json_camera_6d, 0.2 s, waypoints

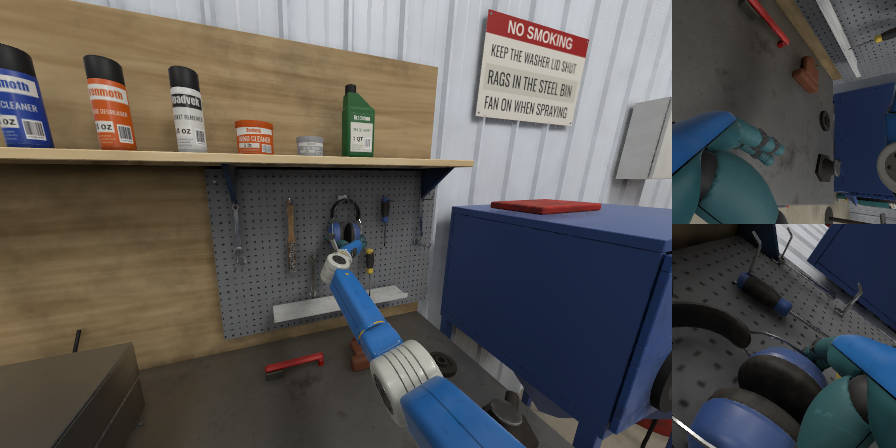R 27 52 849, -35 -32 88, 93 -3 36, 96, tips 16 -19 118, 21 118 114, 4 117 118. L -144 375 246, 99 -14 6, -1 -47 -88, 96, tips 15 12 123, 21 -106 124, 4 -106 125. Base. Head -18 12. Camera 1569, 0 -98 -21
{"right": {"position": [0.027, 0.052, 0.849], "rotation": [0.083, -0.948, -0.307, 0.933, -0.035, 0.359], "gripper": 0.096, "thumb": [0.016, -0.019, 0.118], "index": [0.021, 0.118, 0.114], "middle": [0.004, 0.117, 0.118]}, "left": {"position": [-0.144, 0.375, 0.246], "rotation": [-0.146, -0.874, 0.464, -0.013, -0.467, -0.884], "gripper": 0.096, "thumb": [0.015, 0.012, 0.123], "index": [0.021, -0.106, 0.124], "middle": [0.004, -0.106, 0.125]}, "base": [0.000, 0.000, 0.000], "head": [-0.316, 0.209]}

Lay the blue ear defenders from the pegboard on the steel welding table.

{"right": {"position": [0.027, 0.048, 0.848], "rotation": [0.083, -0.948, -0.308, 0.932, -0.035, 0.361], "gripper": 0.096, "thumb": [0.017, 0.010, 0.125], "index": [0.021, 0.098, 0.121], "middle": [0.005, 0.099, 0.122]}, "left": {"position": [-0.144, 0.375, 0.246], "rotation": [-0.146, -0.874, 0.464, -0.013, -0.467, -0.884], "gripper": 0.096, "thumb": [0.015, 0.012, 0.123], "index": [0.021, -0.106, 0.124], "middle": [0.004, -0.106, 0.125]}, "base": [0.000, 0.000, 0.000], "head": [-0.315, 0.210]}
